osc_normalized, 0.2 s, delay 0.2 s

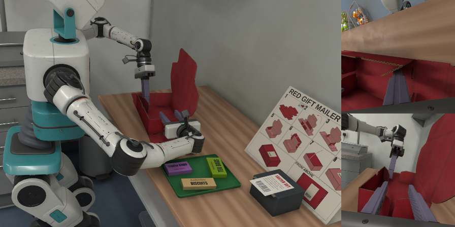R 455 -91 80, -3 99 -10, 100 4 5, 52. L 411 102 36, 1 -47 -88, -16 87 -46, 0. Base. Camera 14 -1312 748, 31 84 -45, 95 -29 10

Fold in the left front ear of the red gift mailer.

[0.000, 0.000, 0.000, 0.000, 0.000, 0.000, 0.14, 0.080, 0.041, -0.003, 0.000, 0.000, 0.000, 1.00, 0.000, 0.000, 0.000]
